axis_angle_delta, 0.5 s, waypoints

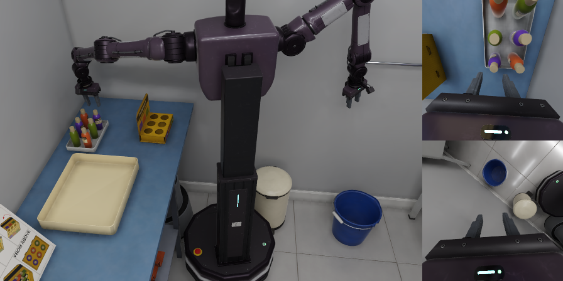R 135 -598 1043, 14 -21 -97, -45 86 -26, 44. L 406 651 964, 6 -8 -99, 32 95 -6, 44. Base. Camera -1246 249 2109, 74 -9 -66, -13 -99 -1

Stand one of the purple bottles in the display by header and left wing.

right position: 0.1 0.0 0.0; rotation: 0.14 0.99 0.05 0.1
left position: -0.4 0.3 -0.3; rotation: 0.73 0.49 -0.47 6.4
base: 0.0 0.0 0.0
